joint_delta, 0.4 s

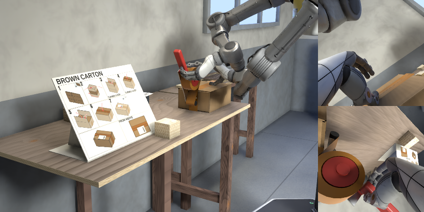R joints 59 32 -104 111 -8 -96 -9, 600 -107 216, 82 -57 0, 39 57 -73, 17, tips 16 32 134, 25 67 135, 7 64 135, -11 60 130. L joints 41 -3 -96 64 -71 -51 124, 458 -326 139, 58 -57 -58, -41 41 -81, 42, tips 14 -24 131, 25 -82 135, 7 -82 135, -12 -83 131. Torso joints 844. Base. Camera 735 1703 485, -1 -97 -24, -100 1 0

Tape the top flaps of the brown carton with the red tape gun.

R509496505490492514519485t496526491i498481493m499490495r499498499 L499497494485485495520517t498516500i500500500m500500500 T499 B500500500
